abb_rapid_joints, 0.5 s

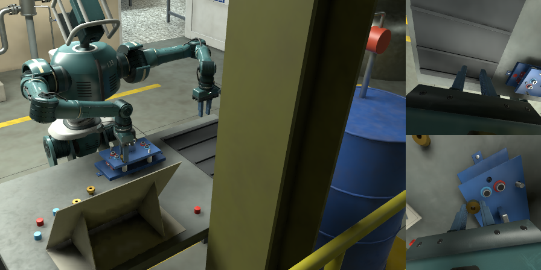R joints 99 18 -107 114 -89 74 17, 350 -17 83, 1 0 -100, -98 22 -1, 29. L joints 127 83 -121 118 -83 93 34, 358 382 167, -1 0 -100, -1 -100 0, 30. Torso joints 411. Base. Camera 1639 -743 1041, -65 57 -50, 63 77 6
T_ROB_R: MoveAbsJ [98.8,17.9,-106.6,113.8,-88.6,74.3,17.2], vmax, fine, tool0;
T_ROB_R: g_MoveTo 28.9;
T_ROB_L: MoveAbsJ [126.9,82.8,-120.9,118.1,-83.2,93.3,33.7], vmax, fine, tool0;
T_ROB_L: g_MoveTo 30.1;
Set_torso [411.4];
Set_base [0.0,0.0,0.0];

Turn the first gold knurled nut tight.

T_ROB_R: MoveAbsJ [99.4,18.3,-106.7,114.5,-88.2,74.3,59.7], vmax, fine, tool0;
T_ROB_R: g_MoveTo 25.6;
T_ROB_L: MoveAbsJ [127.2,82.8,-120.7,118.2,-82.9,93.7,33.8], vmax, fine, tool0;
Set_torso [409.3];
Set_base [0.1,0.0,0.0];
